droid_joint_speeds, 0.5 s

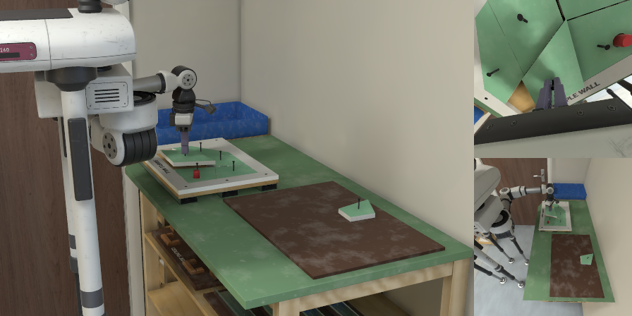R joints -114 92 84 104 87 95 27, 470 441 88, 0 1 -100, -29 -96 -1, 7. Torso joints 630. Base. Camera 22 -1574 729, 28 91 -31, 96 -29 -1

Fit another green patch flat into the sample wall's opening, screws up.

[0.00, -0.01, 0.01, 0.01, 0.01, -0.01, -0.01, 1.00, 0.000, 0.000, 0.000, 0.000]
